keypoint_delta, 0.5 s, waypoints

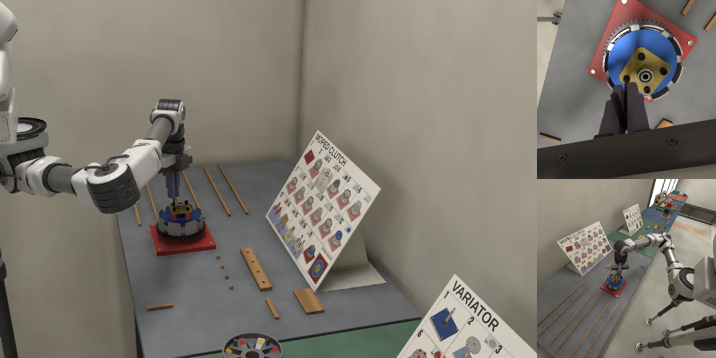R -233 752 1618, 0 100 0, 53 0 85, 4. Base. Camera 903, 1 40 92, 100 -3 0

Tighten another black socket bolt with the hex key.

R500499499524501504475501496 B500500500
